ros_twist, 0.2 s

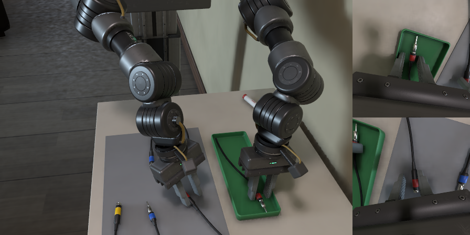R 714 14 20, 22 29 -93, 55 -83 -13, 28. L 728 172 18, 14 -6 -99, 6 -100 7, 28. Camera 1175 -84 634, -77 11 -63, 14 99 0

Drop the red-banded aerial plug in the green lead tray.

right_twist: {linear: {x: 0.002, y: 0.000, z: -0.003}, angular: {x: 0.00, y: 0.00, z: 0.00}}
right_gripper: {position: 0.028}
left_twist: {linear: {x: -0.001, y: 0.000, z: 0.002}, angular: {x: 0.00, y: 0.00, z: 0.00}}
left_gripper: {position: 0.028}
